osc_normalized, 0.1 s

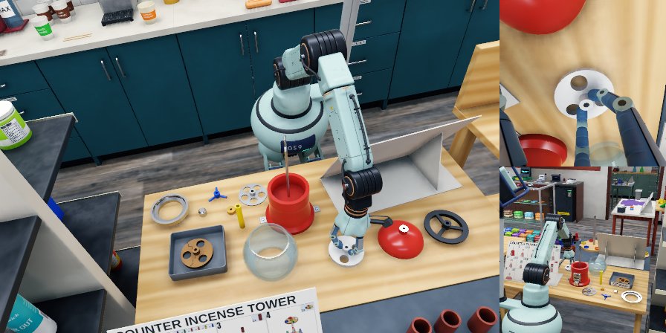R 563 8 28, 7 -9 -99, 66 -75 12, 88, tips 0 -119 120, 17 8 148, -16 8 148. Base. Camera 1082 -255 939, -71 3 -70, 16 98 -12

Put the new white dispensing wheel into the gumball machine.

[0.001, 0.000, 0.070, 0.000, 0.000, 0.000, -0.02, 0.000, 0.000, 0.000, 0.000, 0.000, 0.000, 0.000, 0.000, 0.000, 0.000, 0.000, 0.000]
